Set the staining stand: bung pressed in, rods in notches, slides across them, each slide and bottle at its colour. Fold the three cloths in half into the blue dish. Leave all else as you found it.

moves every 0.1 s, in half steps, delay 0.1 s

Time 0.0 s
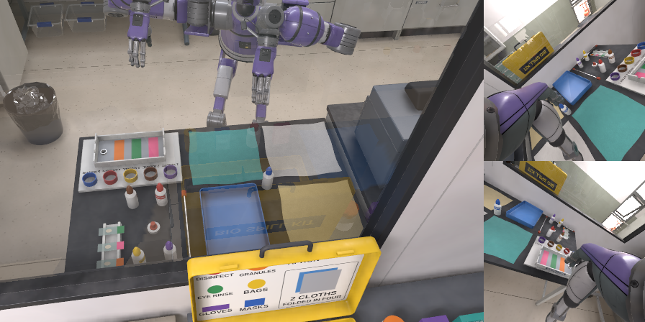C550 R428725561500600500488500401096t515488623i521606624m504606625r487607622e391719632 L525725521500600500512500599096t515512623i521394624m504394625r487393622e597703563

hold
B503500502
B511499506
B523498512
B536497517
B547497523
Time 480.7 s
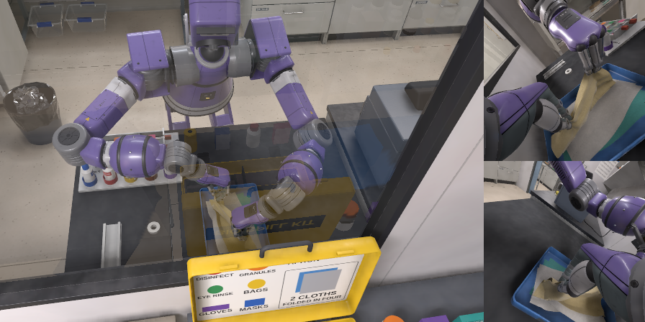C550 R495766445502600500599498516000t514538625i517551625m503547625r487547622e397720449 L516768414502600500600498507000t516459625i522448626m503455624r488453622e567735477

R500504500
Re500494498 L500502500
hold
hold
hold
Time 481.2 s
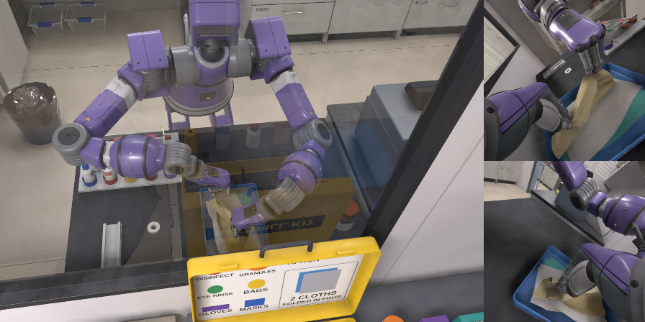C550 R495766445502600500599498516000t514538625i517551625m503547625r487547622e397720449 L515768414502600500600498507000t516459625i522448626m503455624r488453622e567736477

R498498500500498500500
R498496500 L498498500500498502500
R498492500500496500500
R498490502500494502500 L496498500498500502500
R498488502500490502500 L494500502498500502500
R498488502500490502500 L494500502500500504500
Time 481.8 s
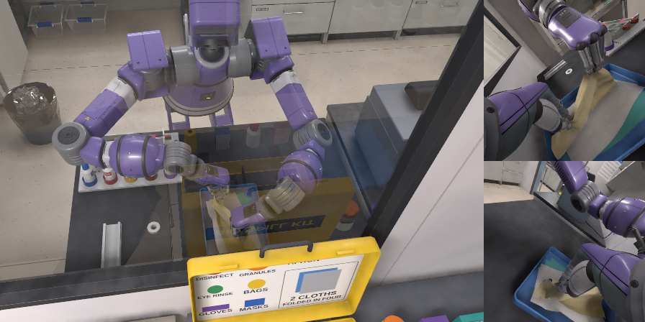C550 R494765446501600500598499520000t514538625i517551625m503547625r487547622e397719449 L515768414501600500600499507000t516459625i522448626m503455624r488453622e567736477

R498488500500490502500 L496500500500500504500
R496490500500490502500 L496498500
R494494498500490502500 L498500502500500502500
R492498498500490502500 L498500502500500504500
R492500498500490504500
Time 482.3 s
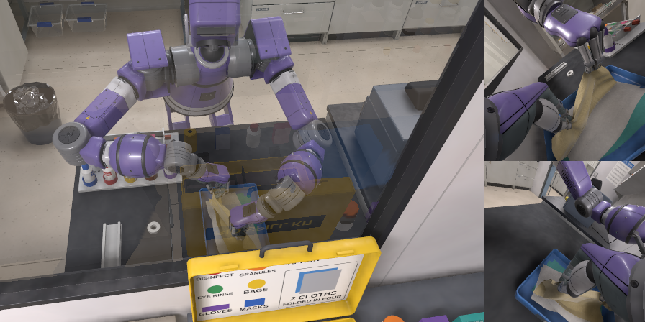C550 R493762446499600500596501529000t514538625i517551625m503547625r487547621e398718448 L514768414498600500600502508000t516459625i522448626m503455624r488453622e567737478

R492502498500490504500 L500502500498500502500
R494506500500492504500 L502504500
R498512502500494502500 L504506500
R504516504500496502500 L504506500
R510518504 L506506500
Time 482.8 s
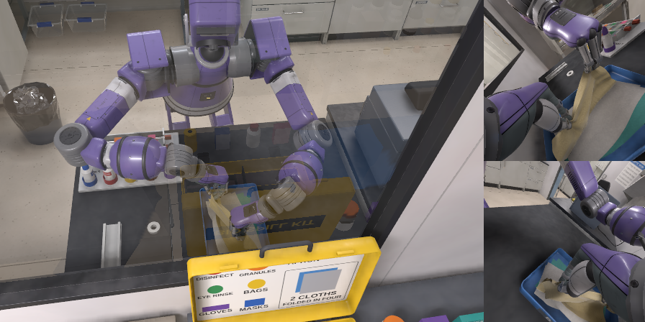C550 R492764445497600500593503536000t513538625i517551625m503547625r487547621e399718447 L514769414497600499600503508000t516459625i522447626m503455624r488453622e568738478

R514518506500502498500 L506506498502500498500
R518516506500506496500 L506506498
R518516508500506496500 L504504498500500498500
R520514508500506498500 L506506500500500496500
R518512506500506498500 L506506500
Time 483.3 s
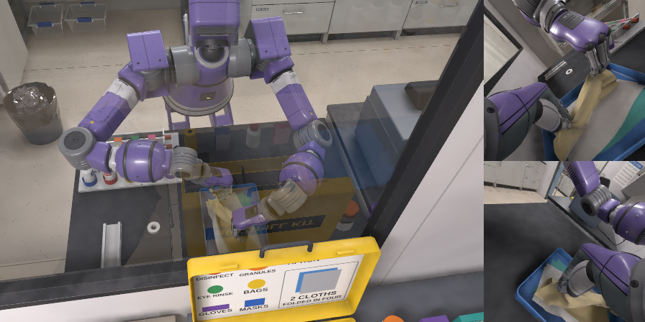C550 R496768447498600500594502533000t513538625i517551625m503547625r487547621e402721446 L515770414498600499600502508000t516459625i522448626m503455624r488453622e568738478

R516510504500506498500 L506504500
R510508504500504498500
R508506504500502498500 L502502500
hold
hold
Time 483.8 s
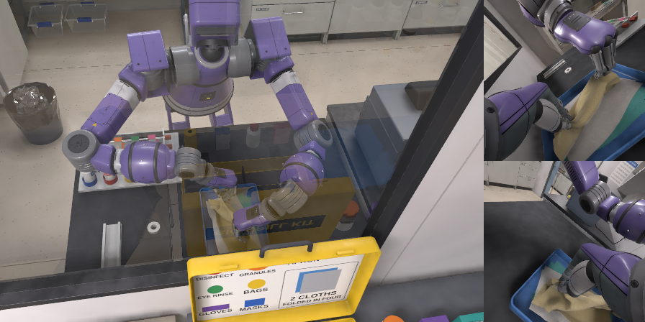C550 R499771448500600500596500530000t514538625i517551625m503547625r487547621e404723446 L516771414499600500600501508000t516459625i522448626m503455624r488453622e568738479

hold
R502502500 L502502500
R506504500 L502504500500500498500
R508506500 L504506500
R510508502 L506506500
R512510502e510500494 L510510500
R514512502 L510512502e508498504
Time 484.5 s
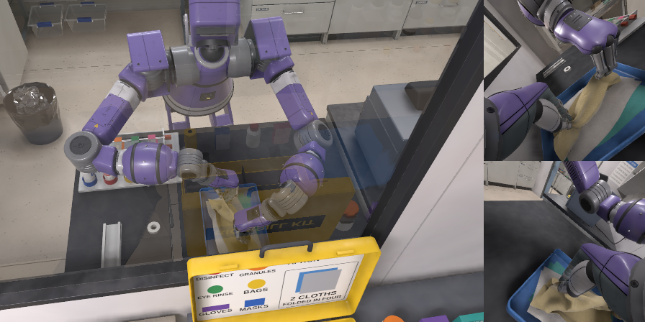C550 R501772448500600500596500530000t514538625i517551625m503547625r487547621e405724445 L517772414500600500600500508000t516459625i522448626m503455624r488453622e568738479

R514512502 L510512502
R516512504 L510510500
R514510504 L508512500
R512508502 L508510500
R508506502 L506508502
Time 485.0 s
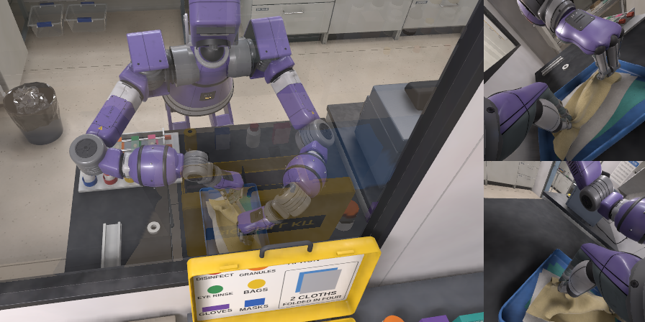C550 R504775449500600500596500530000t514538625i517551625m503547625r487547621e409725444 L520775414500600500600500508000t516459625i522448626m503455624r488453622e570738480

R504504500 L504504502
R502502500
hold
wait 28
R502502502 L500502500
R504504502 L502504500
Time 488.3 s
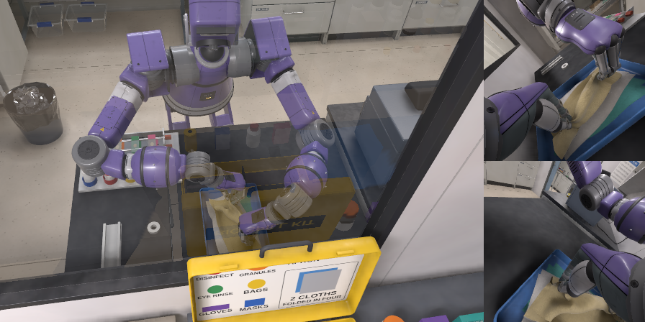C550 R506776449500600500596500530000t514538625i517551625m503547625r487547621e410725444 L521776414500600500600500508000t516459625i522448626m503455624r488453622e570739480

R506508502 L504508500502502500500
R506510502 L504508498
R508510502 L502508498
R508508502 L502508500
R506506502 L504508500
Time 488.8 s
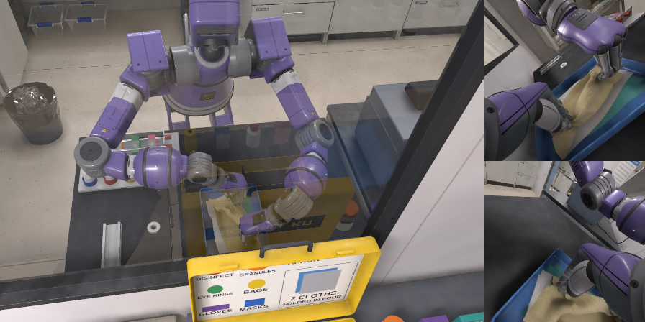C550 R507777450500600500595500530000t514538625i517551625m503547625r487547621e411727443 L521778414500600500600500507000t516459625i522448626m503455624r488453622e569739480

R504504500 L504506500
R502502500
hold
hold
hold
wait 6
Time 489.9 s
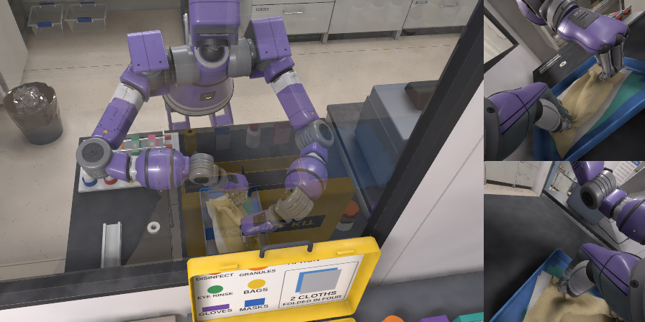C550 R508778450500600500596500530000t514538625i517551625m503547625r487547621e412727443 L522779414500600500600500507000t516459625i522448626m503455624r488453622e570740481

Rt504523491i502485494m501494497r500501500 Lt503469485i497520491r500499500
Rt503511495i503494498m501503499r499509502 Lt502480491i498511495m501500498r500495500
Rt501492499i503513501m500514501r499521502 Lt500499497i499497499m500489501r498487500
Rt500480500i501525500m500525502r499527500 Lt499511499i499487500m501482501r499485501
Rt500477500i501525499m500519500r501519499 Lt499514500i500485500m501483501r501492499
Rt500486500i500515499m501514499r501510499 Li500490499r501492500
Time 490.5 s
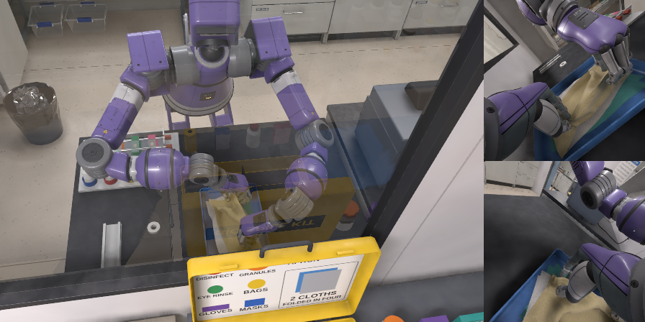C550 R508778450500600500596500530026t515526624i521568626m503566627r486571623e412727443 L522779414500600500600500507009t515464624i521440626m503441625r486440622e570740481

Rt500495500i500504500m501507499 Li500498499
Lt500501500r500496500
Rm500502500
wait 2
R504502500 L502500500
R506502502 L504500500
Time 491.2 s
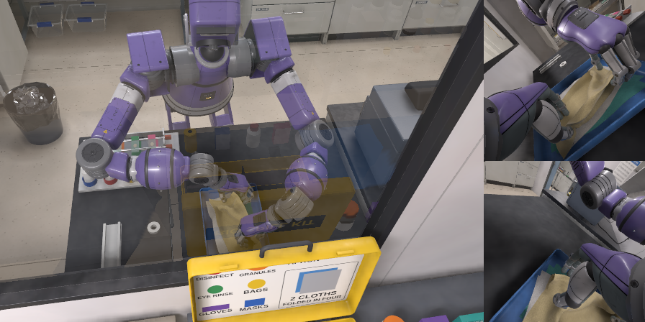C550 R508778450500600500596500530044t515517624i521576626m504576625r487576622e412727443 L522779414500600500600500507023t515472624i521434625m504434625r488434621e570740481

R506500502 L506500500
R506500502 L506500502
R506500502 L506500502
R506502502 L506500502
R506502502 L506500500
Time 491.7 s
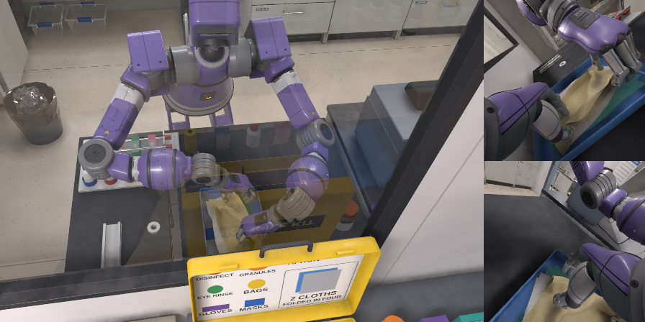C550 R509779451500600500596500530044t515517624i521576626m504576625r487576622e414728443 L523779415500600500600500507023t515472624i521434625m504434625r488434621e570740481

R506500500 L504500500
R506500502
R506500502 L502500500
R508502502
R508500502
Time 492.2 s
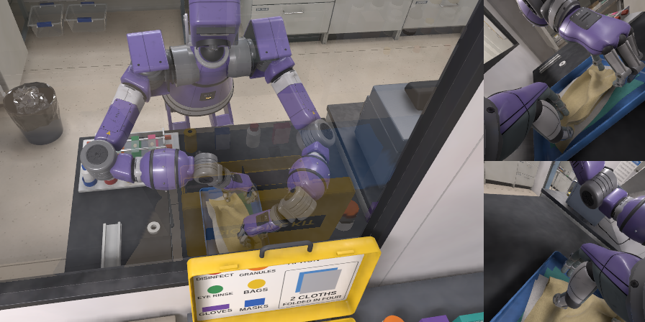C550 R511779451500600500596500530044t515517624i521576626m504576625r487576622e415728442 L524779415500600500600500507023t515472624i521434625m504434625r488434621e571739481

R506500502
R504500502
R506502500
R506502502
hold
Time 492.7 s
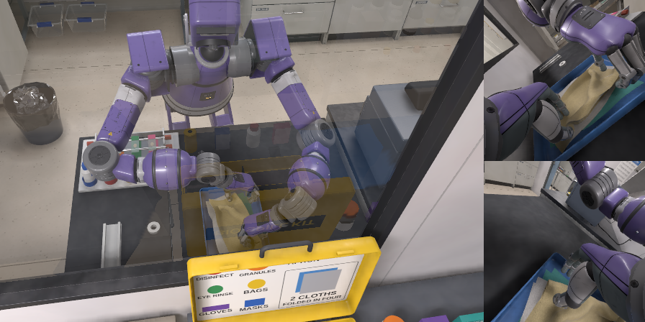C550 R513779451500600500596500530044t515517624i521576626m504576625r487576622e417729442 L524779415500600500600500507023t515472624i521434625m504434625r488434621e571739481

R502500500500500498500
hold
hold
R500498500 L500498500
R500494500 L500494500
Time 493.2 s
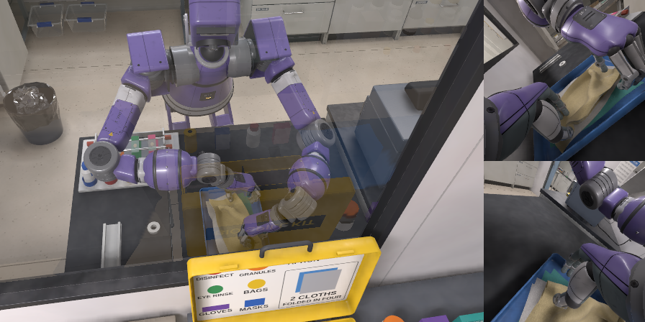C550 R513779452501600500596499530044t515517624i521576626m504576625r487576622e417729442 L524779415500600500600500507023t515472624i521434625m504434625r488434621e571739481

R500488500 L498488500
R498480500 L498480500
R498472500 L498472500
R496466500 L496466502
R496460500 L496460502
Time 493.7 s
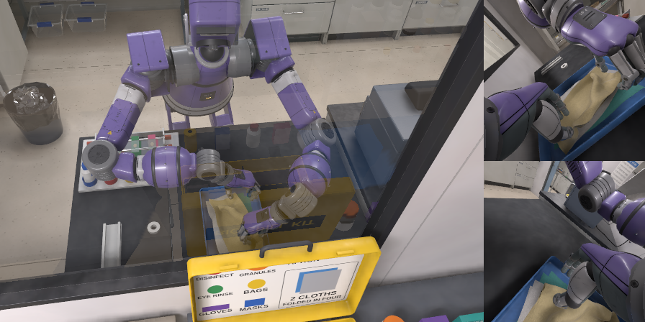C550 R513774452501600500596499530044t515517624i521576626m504576625r487576622e417727441 L524774415500600500600500507023t515472624i521434625m504434625r488434621e571738481

R492456500 L494458502
R490458500e492470494 L494458504
R490464498e492474496 L494464504
R492470498 L496468504
R494476500 L496476502
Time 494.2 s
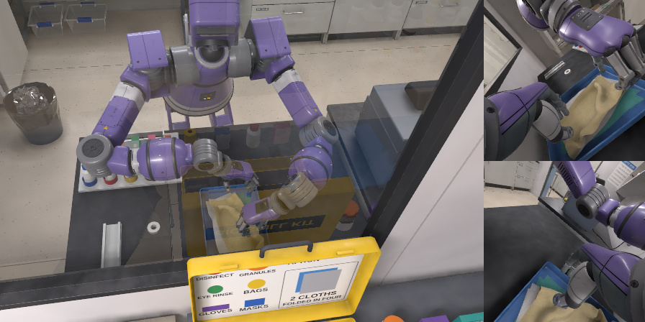C550 R511764451501600500596499529044t515517624i521576626m504576625r487576622e415721440 L523764415500600500600500507023t515472624i521434625m504434625r488434621e572735479

R496484500 L498484502
hold
R500498498
hold
hold
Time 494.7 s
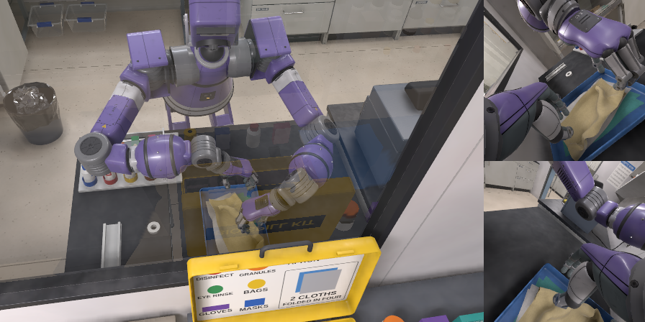C550 R510761451501600500596499530044t515517624i521576626m504576625r487576622e414720440 L522761416500600500600500507023t515472624i521434625m504434625r488434621e572733479

hold
L502502500t500506500i500494500m500494500r500494500
L504506500500498500500t500512500i500489500m500488500r500488500
L508510498500496500500t500516500i500484500m500484500r500487500
L512512498500494500500t500517500i500483500m500483500r500485500
L516516498500492500500t500514500i500487500m500487500r500486500
L516518498500492500500
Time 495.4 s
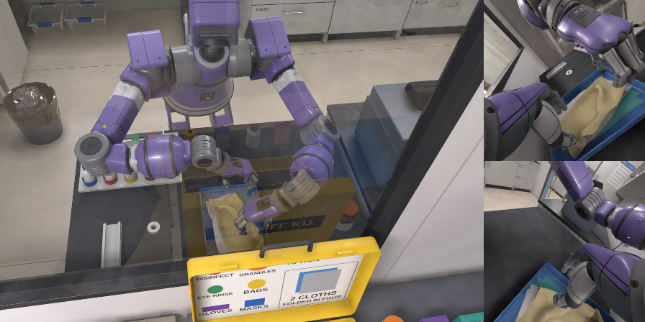C550 R510761451501600500596499530044t515517624i521576626m504576625r487576622e414720440 L524763415500600500600500509056t515488624i521417625m504417625r488419622e573734480

L516520498500492500500i500497500
L516520498498492500500
L514522498498494500500
L512522498500494500500
L510524498
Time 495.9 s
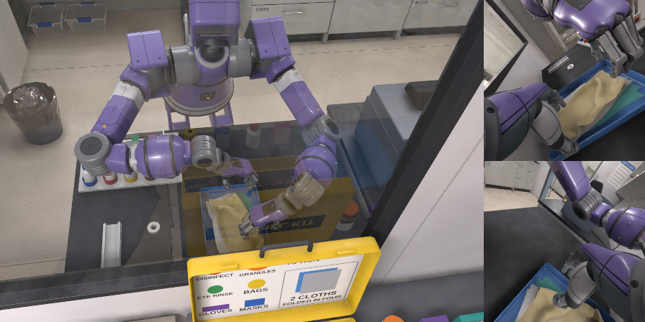C550 R510761451501600500596499530044t515517624i521576626m504576625r487576622e414720440 L528768415500600500599500516072t515497624i521410625m504410625r488409622e575737483

L508524500
L504526500
L502526500
L502526500
L502526500
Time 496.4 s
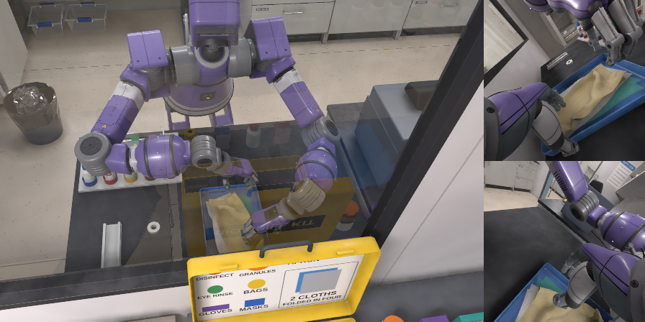C550 R510761451501600500596499530044t515517624i521576626m504576625r487576622e414720440 L529774415500600500598500518072t515497624i521410625m504410625r488409622e575739484

L500524500
L500520500
L502514500
L502510500e504498502
hold
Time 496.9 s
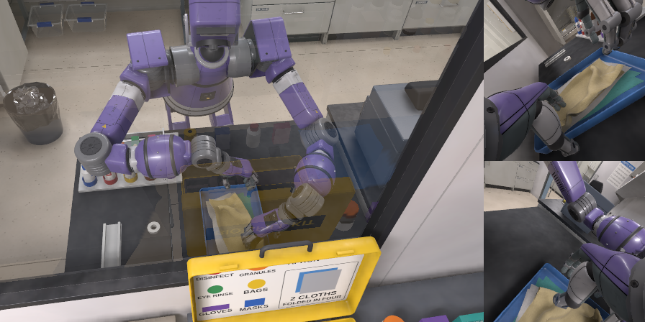C550 R510761451501600500596499530044t515517624i521576626m504576625r487576622e414720440 L530780415500600500598500518072t515497624i521410625m504410625r488409622e574741485

hold
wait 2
L502500500
L504500500
L508500500
L510502502
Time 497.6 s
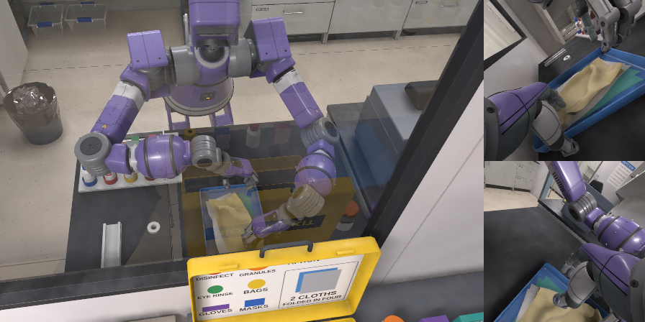C550 R510761451501600500596499530044t515517624i521576626m504576625r487576622e414720440 L530780415500600500598500518072t515497624i521410625m504410625r488409622e575741485

L510502502
L510502502
L512500500
L512500502
L512500502
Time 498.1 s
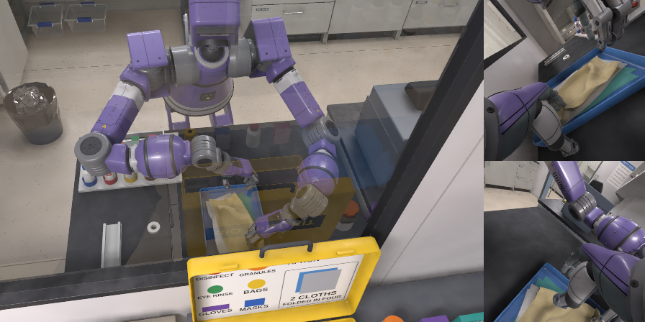C550 R510761451501600500596499530044t515517624i521576626m504576625r487576622e414720440 L533781415500600500598500518072t515497624i521410625m504410625r488409622e576741486

L512502502
L512502500
L512500502
L512500502
L512502502
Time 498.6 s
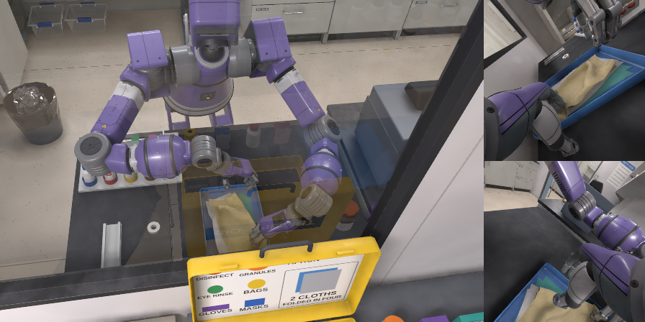C550 R510761451501600500596499530044t515517624i521576626m504576625r487576622e414720440 L536781416500600500598500518072t515497624i521410625m504410625r488409622e577741487

L512502502
L512500502
L510500502
L508502500
L508502500
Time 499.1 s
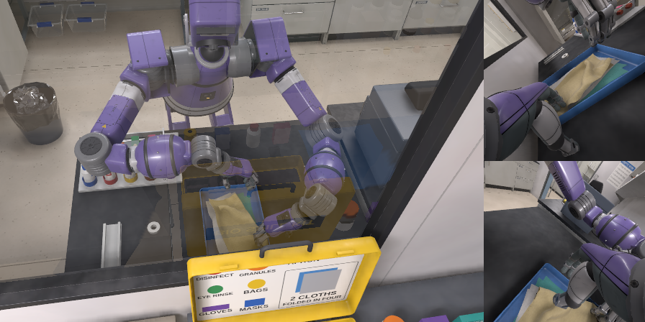C550 R510761451501600500596499530044t515517624i521576626m504576625r487576622e414720440 L539781416500600500598500518072t515497624i521410625m504410625r488409622e578740488

hold
hold
L502500500
hold
hold
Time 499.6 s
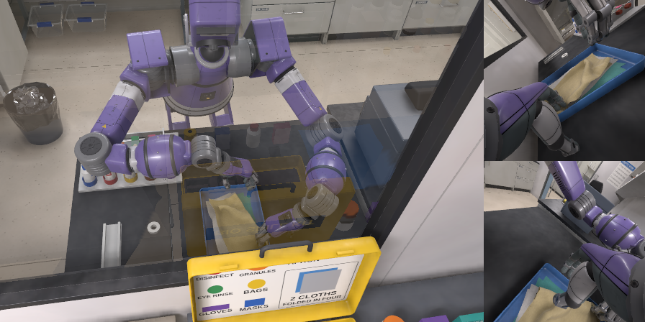C550 R510761451501600500596499530044t515517624i521576626m504576625r487576622e414720440 L540781416500600500598500518072t515497624i521410625m504410625r488409622e579740488

hold
L498494500
L498486500
L500476502
L500470502
L496464502
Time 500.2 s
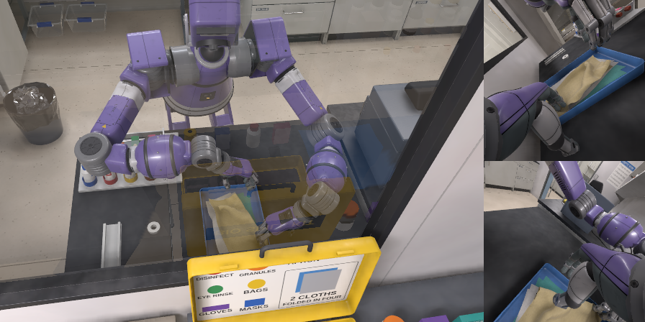C550 R510761451501600500596499530044t515517624i521576626m504576625r487576622e414720440 L540778416500600500598500518072t515497624i521410625m504410625r488409622e579740488

L490460502
L484460504
L476462504
L472464506
L470466506
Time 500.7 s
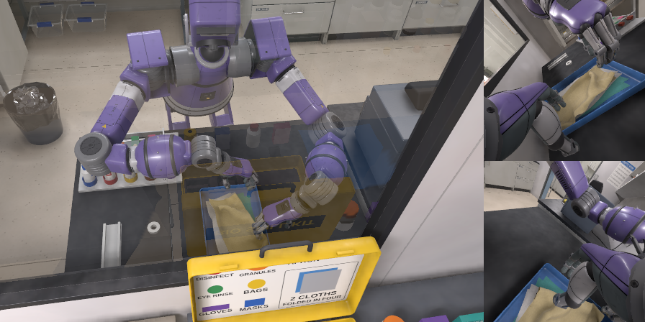C550 R510761451501600500596499530044t515517624i521576626m504576625r487576622e414720440 L536768417500600500598500518072t515497624i521410625m504410625r488409622e580737487

L474470506
L478476506
L482482504
L488488502
L492492500
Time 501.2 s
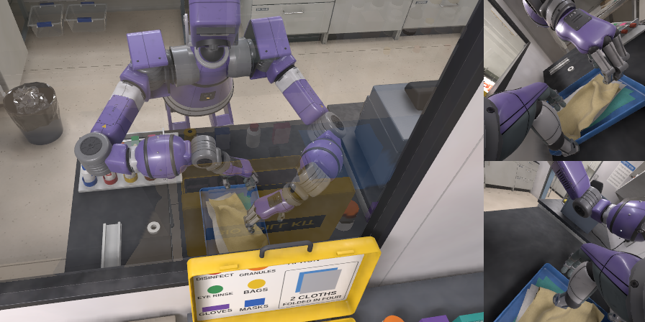C550 R510761451501600500596499530044t515517624i521576626m504576625r487576622e414720440 L530761419500600500598500518072t515497624i521410625m504410625r488409622e579735485

hold
L500500500
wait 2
R500498502t500495500i500506500m500505500r500506500 L500498502t500505500i500495500m500495500r500495500
R498494502t500489500i500511500m500511500r500511500 L500496502t500511500i500489500m500489500r500490500
R498492502t500485500i500515500m500515500r500516500 L500492502t501514499i500489500m500485500r500488500
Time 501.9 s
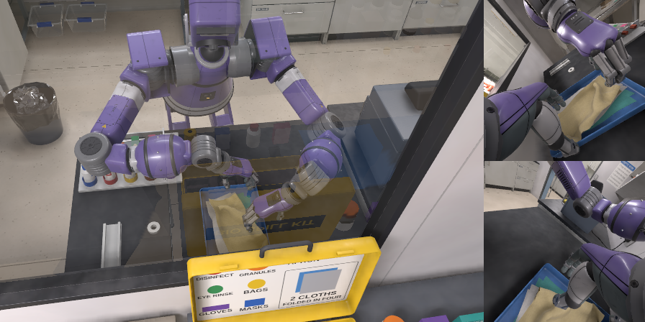C550 R510761451501600500596499530050t515514624i521580626m504579625r487580622e414720440 L530760419500600500598500518079t514500624i521406625m504407625r487406622e579735484

R498490502t500483500i500517500m500517500r500517499 L502490502
R498486504t500483499i500517499m500517500r500516499 L502488504i500495499r500494500
R498484504t501487498i500512498m500514499r500513500 L502486506e510490502
R496484504i500506499m500508500 L500484506
R496484504m500503500 L500484504
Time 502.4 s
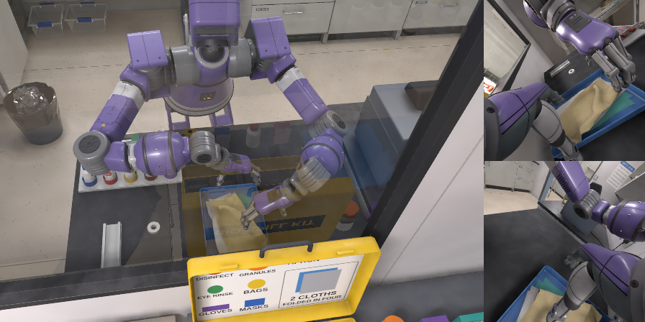C550 R510758452501600500596499529096t515490623i521604625m504605625r487605622e414718440 L530758420500600500598500518096t515512623i521396625m504394625r487394622e580733485

R498482504 L500484504
R498482506t500499500 L502484504
R498484506 L502484506
R496484504 L500484506
R496486502 L500486504
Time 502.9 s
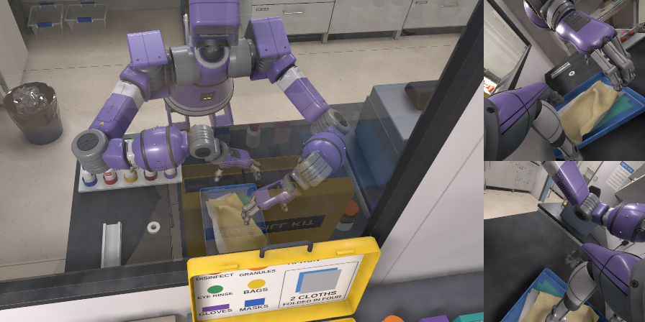C550 R509753453501600500596499530096t515487623i521606624m504606625r487607622e413716440 L530753421500600500598500518096t515512623i521396625m504394625r487393622e581732485

R498488502 L500488502498500500500
R500492502 L502490502
R500494502
R500496502 L500498500
hold
